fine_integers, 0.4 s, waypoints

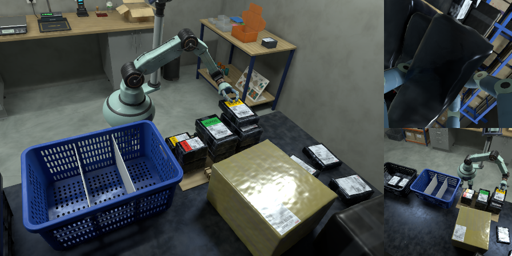R 409 437 206, 90 -30 -33, 31 -11 95, 51, tips 0 -48 146, 17 20 143, -17 20 143. Base. Camera 1164 -757 1104, -52 58 -63, 70 71 8
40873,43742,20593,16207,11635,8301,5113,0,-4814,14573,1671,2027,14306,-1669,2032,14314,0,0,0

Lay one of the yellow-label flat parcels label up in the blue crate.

41242,43550,24873,16310,11718,8229,2246,0,-913,13373,-1141,-670,12260,1120,-663,12192,7,-1,3
